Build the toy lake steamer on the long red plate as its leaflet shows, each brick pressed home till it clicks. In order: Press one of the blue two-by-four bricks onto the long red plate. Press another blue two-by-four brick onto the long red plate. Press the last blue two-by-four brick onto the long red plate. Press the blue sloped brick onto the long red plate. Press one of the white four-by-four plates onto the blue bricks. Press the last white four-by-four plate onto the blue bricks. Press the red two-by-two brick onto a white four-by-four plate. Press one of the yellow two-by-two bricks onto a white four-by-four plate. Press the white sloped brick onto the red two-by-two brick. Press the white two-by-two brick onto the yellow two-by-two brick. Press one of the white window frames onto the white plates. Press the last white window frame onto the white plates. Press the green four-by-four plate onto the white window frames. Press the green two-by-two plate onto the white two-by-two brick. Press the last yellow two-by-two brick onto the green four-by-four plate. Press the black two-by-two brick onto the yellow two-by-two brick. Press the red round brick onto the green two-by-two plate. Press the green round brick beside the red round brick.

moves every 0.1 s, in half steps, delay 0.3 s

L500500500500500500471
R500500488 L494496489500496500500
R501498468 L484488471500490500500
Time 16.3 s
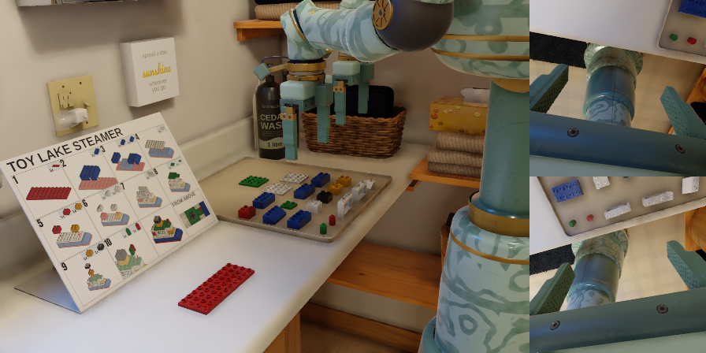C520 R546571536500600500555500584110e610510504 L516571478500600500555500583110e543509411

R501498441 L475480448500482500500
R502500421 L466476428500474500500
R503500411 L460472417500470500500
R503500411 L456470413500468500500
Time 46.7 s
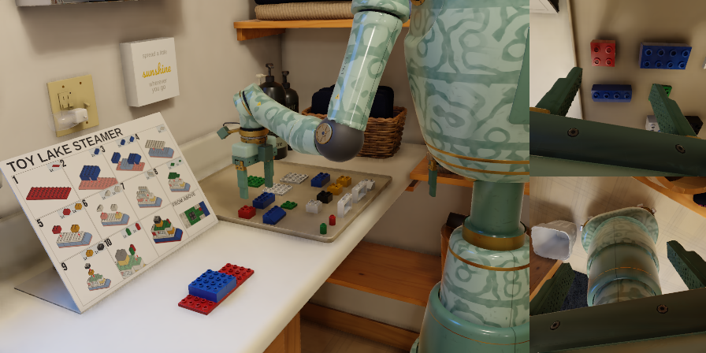C520 R618631563499600500599501512110e673573517 L490616545500600500563500578080e531567484

L508512527
hold
hold
hold
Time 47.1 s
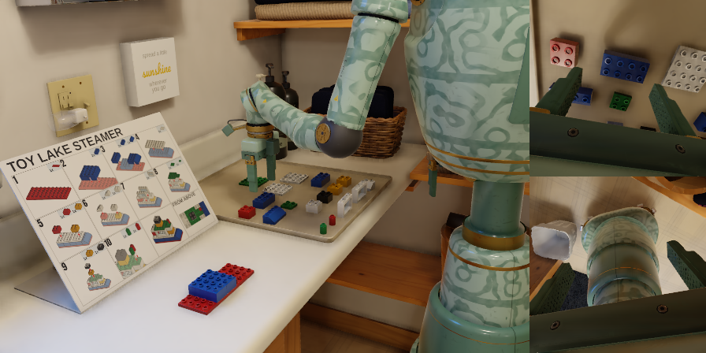C520 R618631563499600500599501512110e673573517 L493617557500600500550500587080e533569497

L499520504
L499542506
L499546506
L500538502
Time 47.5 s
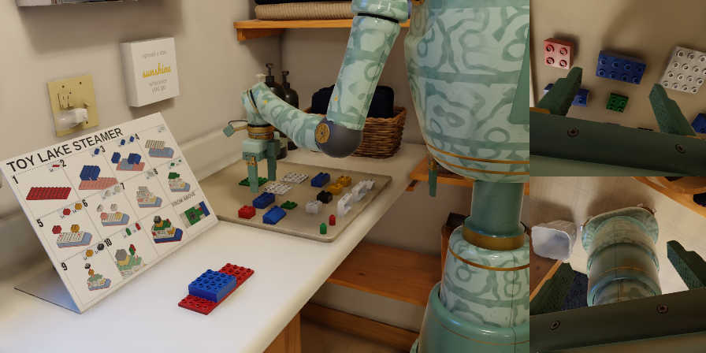C520 R618631563499600500599501512110e673573517 L493619558500600500550500587080e533569498

L500526500
L500516498
L500508500
hold
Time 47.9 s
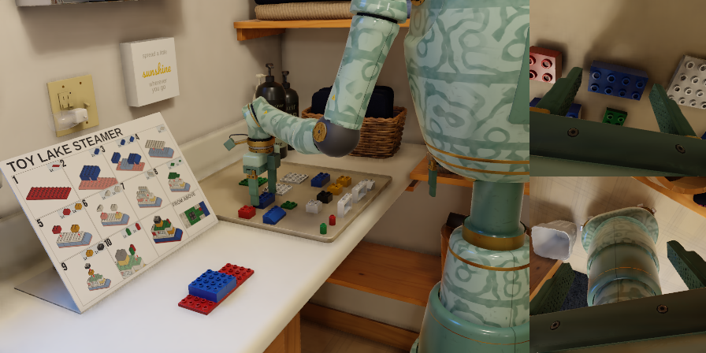C520 R618631563499600500599501512110e673573517 L493628559500600500550500587080e532569498

hold
hold
L500500498500500500460
L500500498500500500460
L500498500500500500460
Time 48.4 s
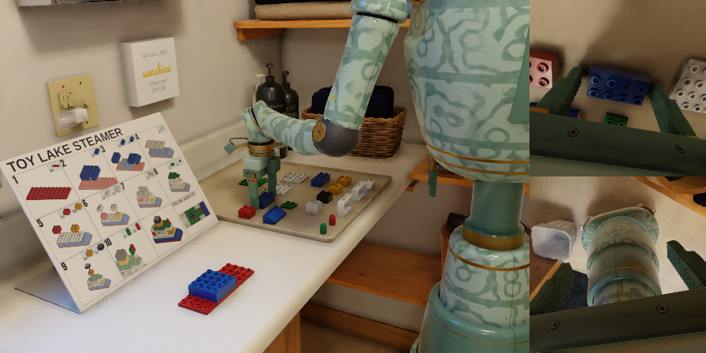C520 R618631563499600500599501512110e673573517 L493629559500600500550500587080e532569498

L500498500500500500490
L500488500500500500490
L500468498500500500490
L496454483500492500500
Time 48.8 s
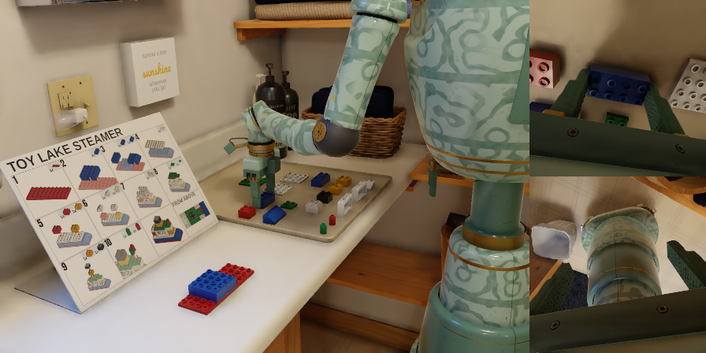C520 R618631563499600500599501512110e673573517 L493629559500600500550500587062e532569498

L490452458500480500500
L484464433498470498500
L480480418498466498500
L477492412498464500500
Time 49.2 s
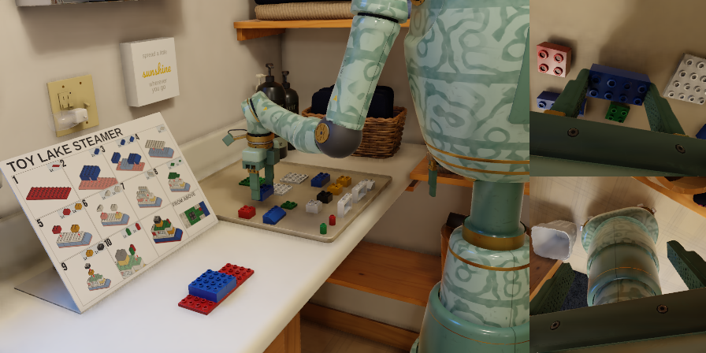C520 R618631563499600500599501512110e673573517 L492621555500600501544500590062e534569495

L477498410498464500500
L477500410500464500500
L477502410500464500500
L477502410498464500500
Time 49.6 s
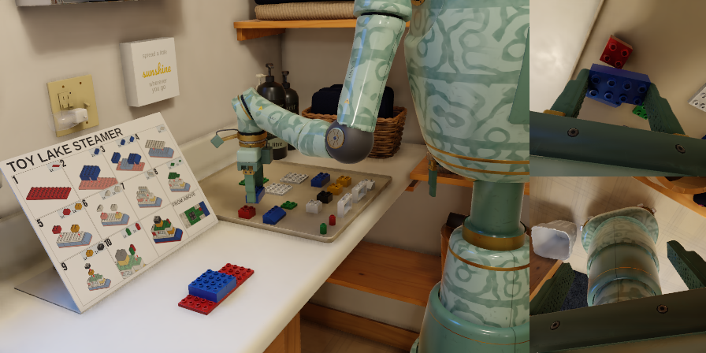C520 R618631563499600500599501512110e673573517 L487618536501600500519500598062e538569485

L475500409498464500500
L477500412500464502500
L479502412500466502500
L477500410498466500500
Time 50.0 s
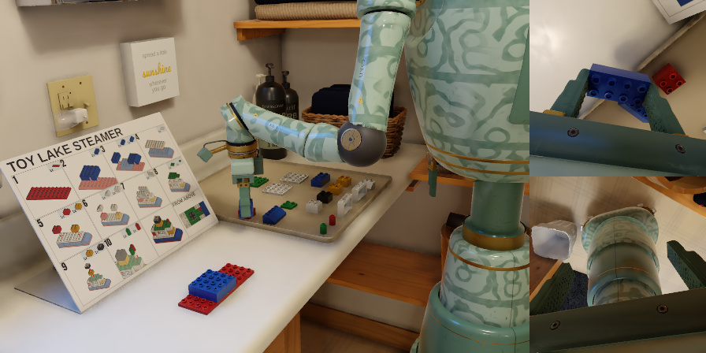C520 R618631563499600500599501512110e673573517 L483618519501600500495500600062e540568478

L477500412498464500500
L477500412500464500500
L477500412500464500500
L477500410498464500500
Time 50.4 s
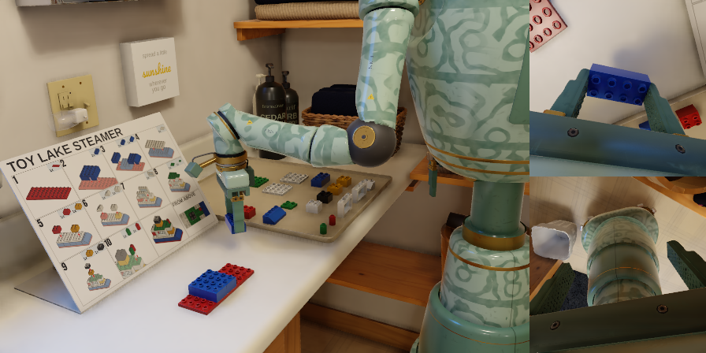C520 R618631563499600500599501512110e673573517 L477618500501600500469500595062e543565470

L477500412498464502500
L477500412500466502500e492490485
L477500412500466500500
L477500412498464500500
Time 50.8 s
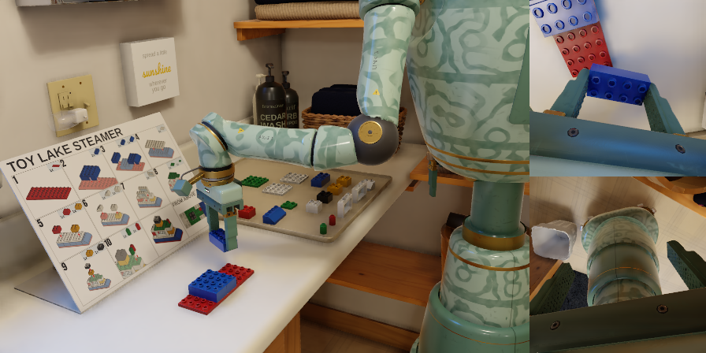C520 R618631563499600500599501512110e673573517 L472618480501600500444500583062e542562464

L477500412498464502500
L478502416498468502500
L483506427498472500500
L486510447500480500500
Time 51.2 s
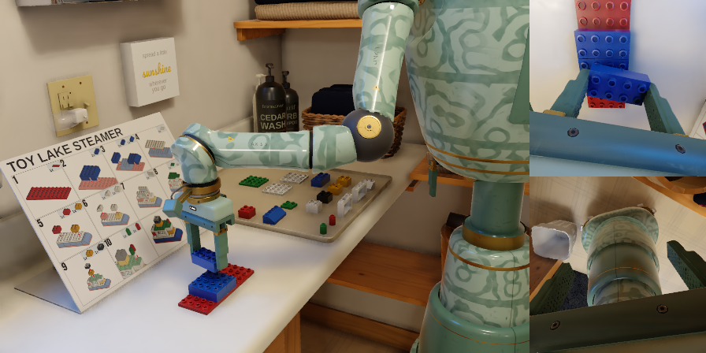C520 R618631563499600500599501512110e673573517 L466619459501600500422500562062e538559460

L493516469500490502500
L498516486498498502500
L501508496
hold
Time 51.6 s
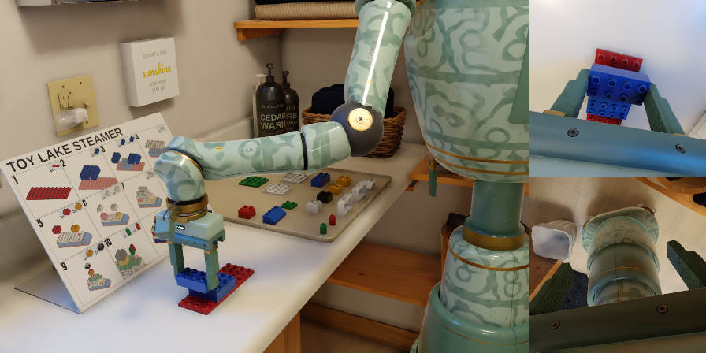C520 R617631563499600500599501512110e673573517 L463621447501600501413500550062e534556457

hold
hold
L500512502
L500524502
L500522502
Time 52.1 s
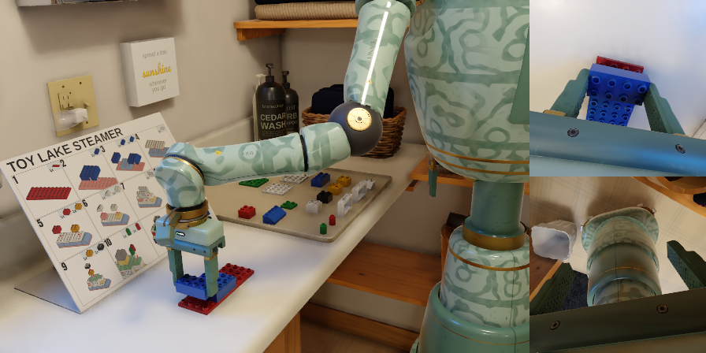C520 R618631563499600500599501512110e673573517 L463622446500600500413500550062e534556458

L500516502500502500500
L500510502
L500506500
L502504500
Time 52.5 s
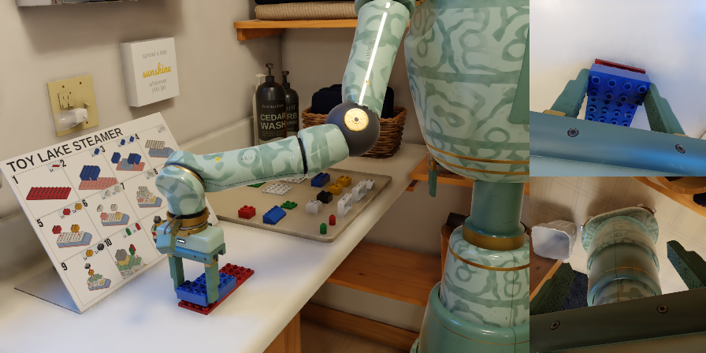C520 R617631563499600500599501512110e673573517 L463627447500600500414500550062e532556459

L502504500
L502508500
L502514500
L502518500
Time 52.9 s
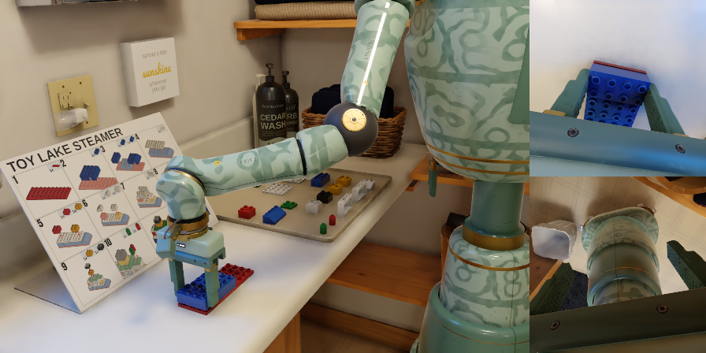C520 R618631563499600500599501512110e673573517 L463628447500600500414500551062e532556459

L502522500
L502526500
L502526500
hold
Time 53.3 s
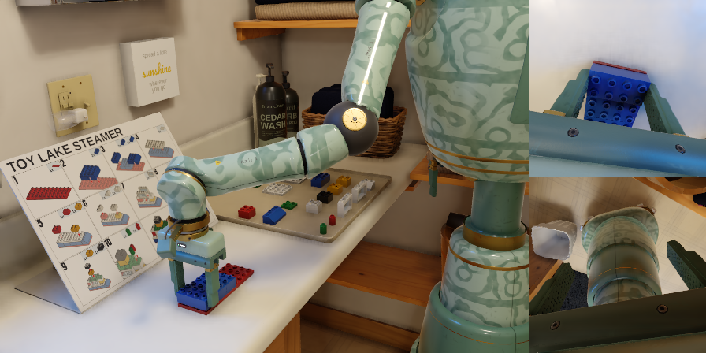C520 R618631563499600500599501512110e673573517 L463628447500600500414500551062e532556459

hold
L502514500
L502504500
L502502500
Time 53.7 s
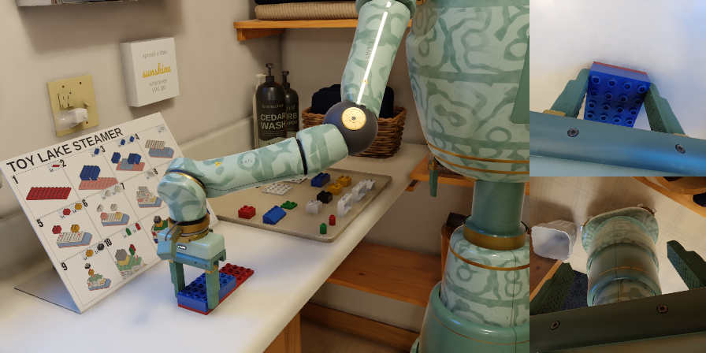C520 R618631563499600500599501512110e673573517 L463629447500600500414500551062e531556459

hold
hold
L502502500500500498518
hold
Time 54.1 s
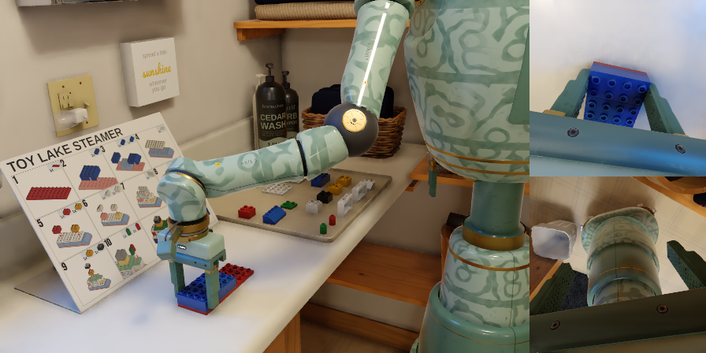C520 R617631563499600500599501512110e673573517 L463629447500600500414500551062e532556459

hold
hold
L500488500
L500466500
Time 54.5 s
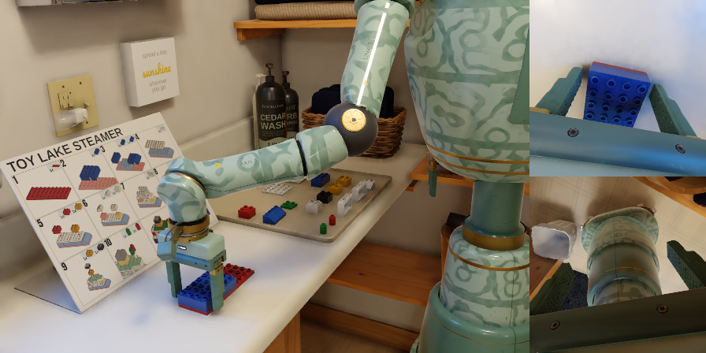C520 R617631563499600500599501512110e673573517 L463629447501600500414501551080e532556459

L510452518500506500500
L523450548500516500500
L536462572500524500500e547520511
L543478589500528500500e547524521
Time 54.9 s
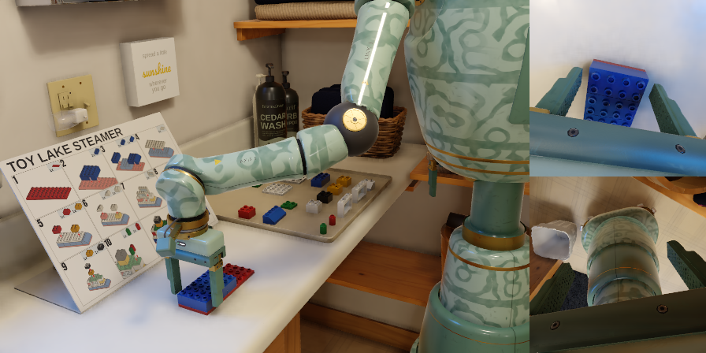C520 R617631563499600500599500512110e673573517 L463624447501600500414501551080e534556458

L546492598502530498500
L546498598502530498500
L546498598500530498500
L546498598500530498500
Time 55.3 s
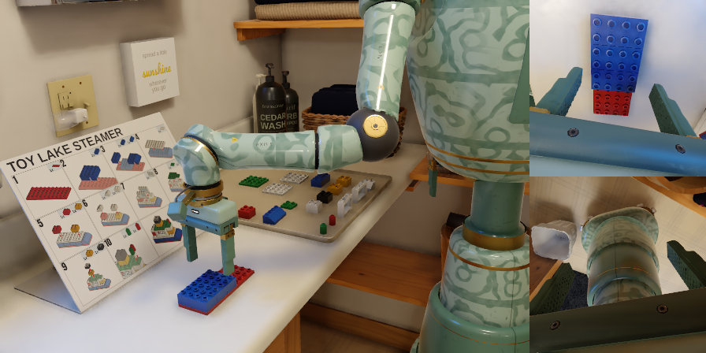C520 R618631563500600500599500512110e673572517 L471617463500600499425500566080e545561461

L548500600502532498500
L548500600502532500500
L548498598500530500500e523518534
L546498598500530498500e518518539
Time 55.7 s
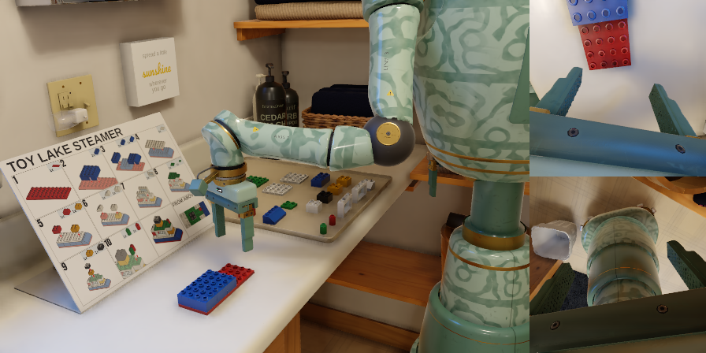C520 R618631563500600500599500512110e673572517 L481617484500600499441501581080e551564466

L546498598502530498500
L546498598502530498500
L546498596500530500500
L546498596500530500500
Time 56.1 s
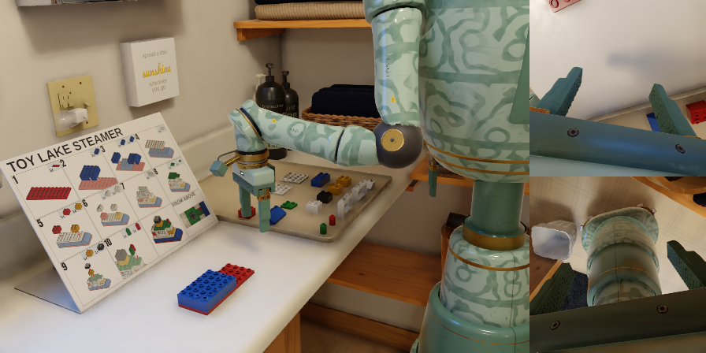C520 R618631563499600500599501512110e673572517 L490617503500600499459501591080e555567471

L546498596500530498500
L544498598502530498500
L544498596502530500500
L546498596500530500500
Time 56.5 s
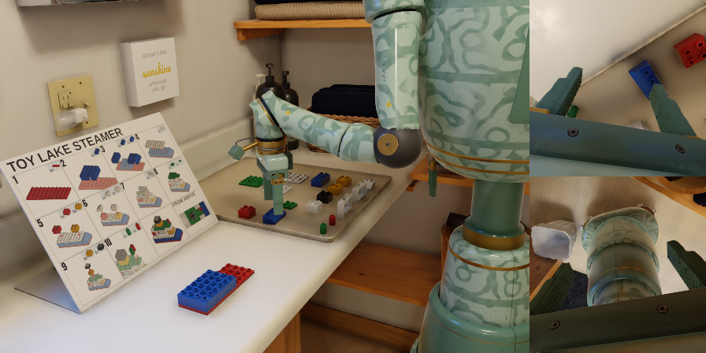C520 R618631563499600500599501512110e673572517 L500617524500600499481501598080e557570480

L546498596500530500500
L546496598502528500500e492506553
L546496596502528498500e490504555
L547498594500530498500e489500561
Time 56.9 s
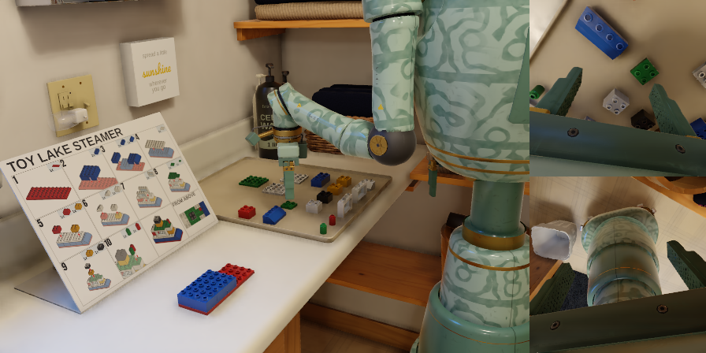C520 R618631563499600500599501512110e673572517 L510616545500600499503501600080e557572491

L546498596500530500500
L546498598502530500500
L543498591502528500500
L540498585502526500500
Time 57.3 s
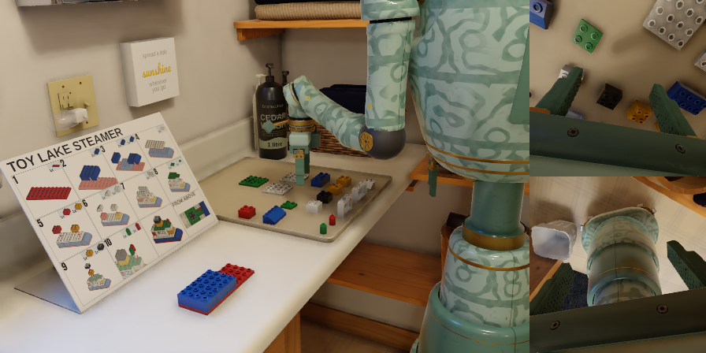C520 R618631563499600500599501512110e673573517 L522616568500600499528501596080e555572508

L532504567502520498500
L524512546502510498500
L512512526502504500500
hold
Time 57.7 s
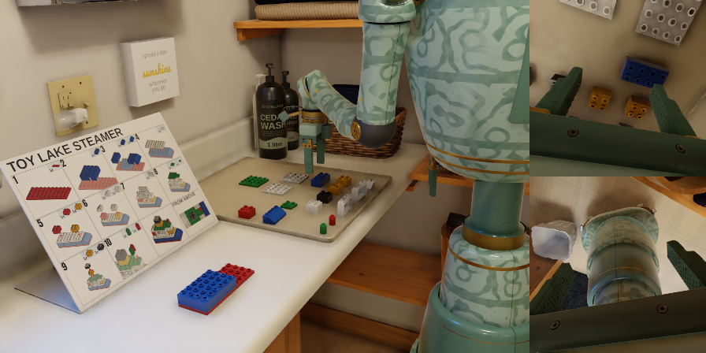C520 R618631563499600500599501512110e673573517 L530616586500600499545501589080e554571518

hold
hold
hold
L502520500
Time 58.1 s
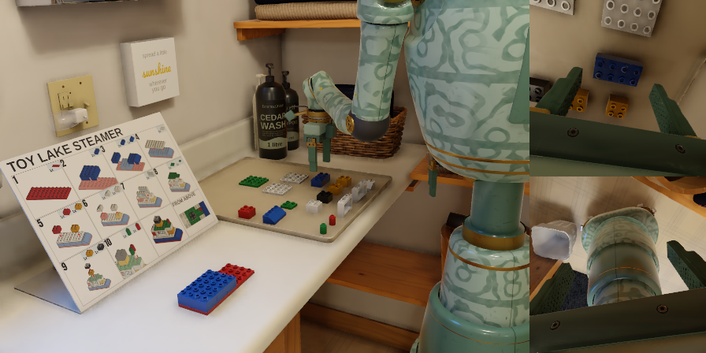C520 R618631563499600500599501512110e673573517 L533618592500600500550500587080e552569523

L502542500
L500546498e477500493
L500536498
L500526498
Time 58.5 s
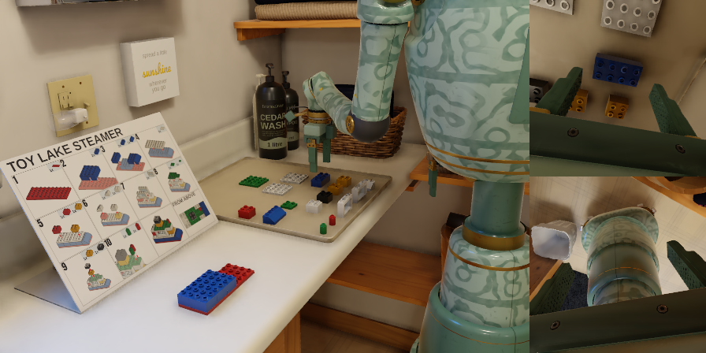C520 R618631563499600500599501512110e673573517 L534621592500600500550500587080e551569522

L500518500
hold
hold
hold
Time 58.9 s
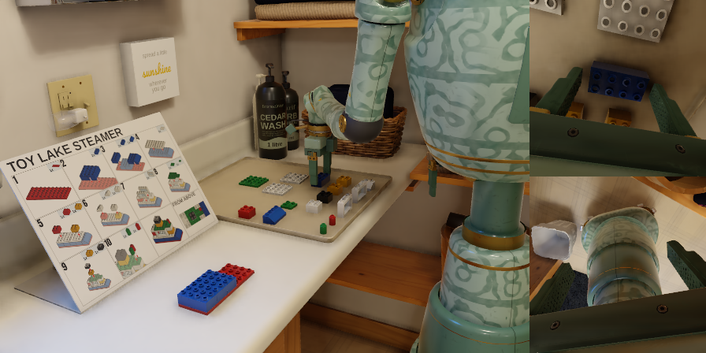C520 R618631563499600500599501512110e673572517 L533629592500600500550500587080e548569521

hold
L500500500500500500460
L500500500500500500460
L500500500500500500460
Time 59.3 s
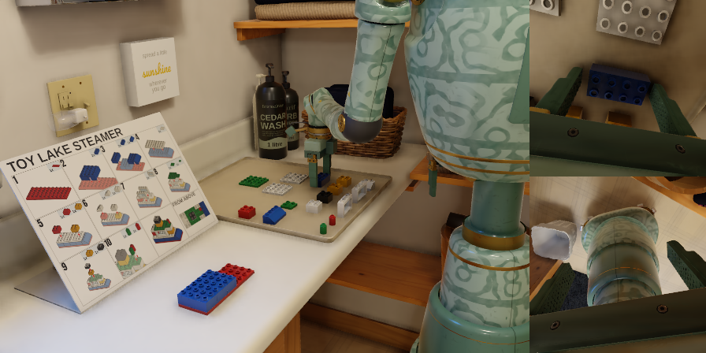C520 R618631563499600500599501512110e673572517 L533629592500600500550500587080e548569521

L500498500500500500490
L500488498500500500490
L499468494500500500490
L490458474500506500500
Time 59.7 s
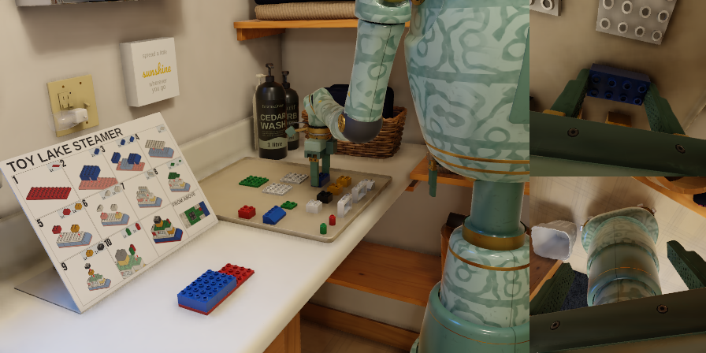C520 R618631563499600500599501512110e673572517 L533629592500600500550500587062e548569521

L474462444498520500500
L462476417498530500500
L454488404498534500500e468508414
L454496400498536500500
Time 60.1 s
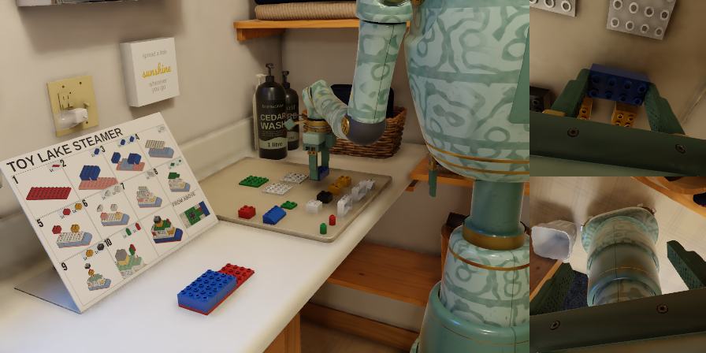C520 R618631563499600500599501512110e673572517 L532622589500600501553499585062e549570519

L454498400498536500500
L456500402500536500500
L454500402500536500500
L454500400498536500500
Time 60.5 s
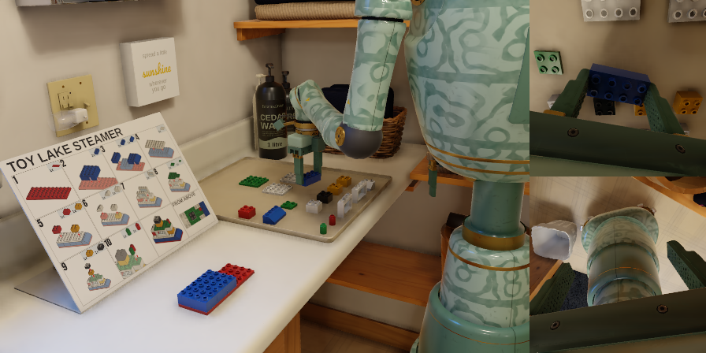C520 R617631563499600500599501512110e673572517 L522620568500600500573500568062e544572502

L454498400498536500500
L456498402500536500500
L456498404500536500500
L456498402500536500500
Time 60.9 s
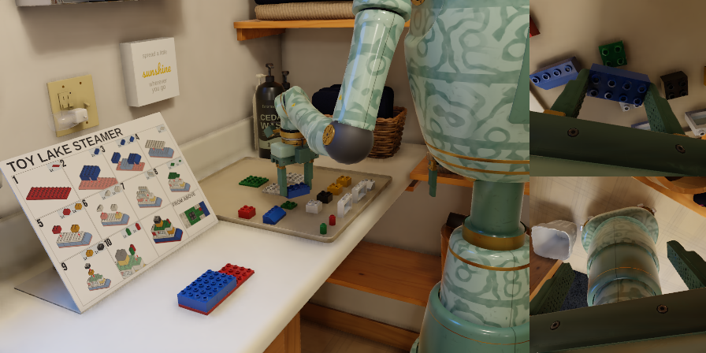C520 R618631563499600500599501512110e673572517 L512620547500600500589500546062e535567481

L456498402500536500500e491448424
L456500402500536502500e500448431
L456500402500536502500e501448437
L454498402500536502500e502448444
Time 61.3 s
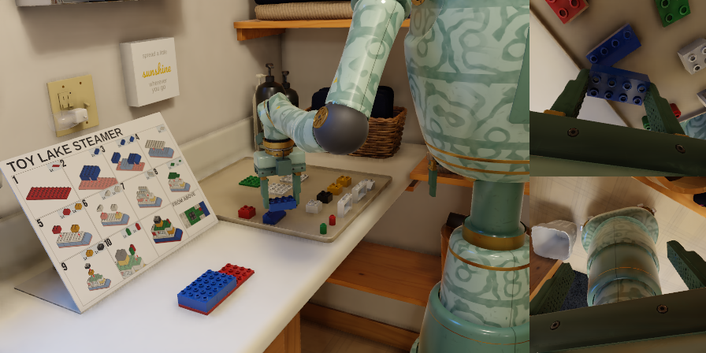C520 R618631563499600500599501512110e673573517 L501619523501600500599499517062e528553457

L456498402498536500500e505450450
L456498402498536500500e520464461
L454498404500536502500e542492476
L456498404500536502500e552514492
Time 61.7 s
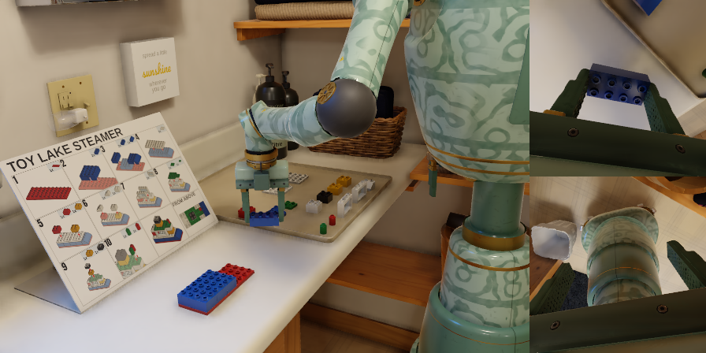C520 R618631563499600500599501512110e673573517 L491619502501600500599499490062e529542445

L458500403498536502500e541514496
L459502409498534502500e528512502
L463506420500530500500e514506502
L474512442500520500500e502502502
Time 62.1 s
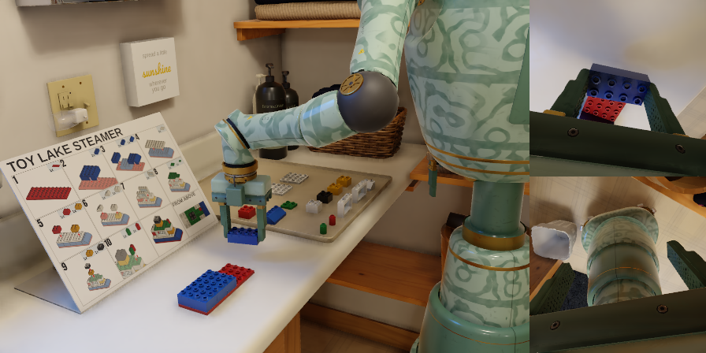C520 R618631563499600500599501512110e673573517 L481619481500600500593500464062e537542441

L487518466
L496516487498502502500
L498508498
L500502500
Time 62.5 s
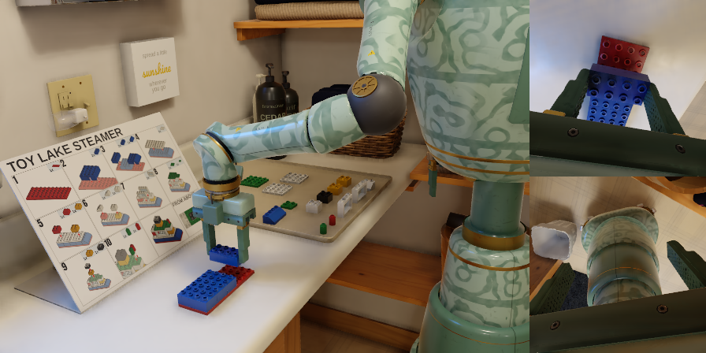C520 R617631563499600500599501512110e673572517 L475621468500600500587500450062e539543442

hold
hold
L502512500
L502524500
L500522498
